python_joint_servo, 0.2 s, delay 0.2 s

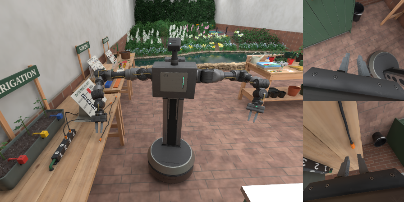R joints 24 90 -44 112 -35 -13 96, 478 -536 74, 59 9 -80, -15 99 0, 24. L joints 104 124 -100 116 -66 14 57, 259 596 116, 51 -26 -82, -46 -89 0, 24. Torso joints 702. Base. Camera 1316 23 831, -86 -15 -48, -16 99 -3
right.servo_j([0.425, 1.568, -0.762, 1.957, -0.610, -0.232, 1.668])
right.gripper.move(0.024)
left.servo_j([1.819, 2.165, -1.743, 2.019, -1.157, 0.237, 0.993])
left.gripper.move(0.024)
torso.move(0.702)
base.move(0.000, 0.000, 0.000)

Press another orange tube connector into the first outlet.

right.servo_j([0.373, 1.546, -0.806, 1.921, -0.456, -0.227, 1.586])
left.servo_j([1.819, 2.164, -1.742, 2.020, -1.158, 0.236, 0.995])
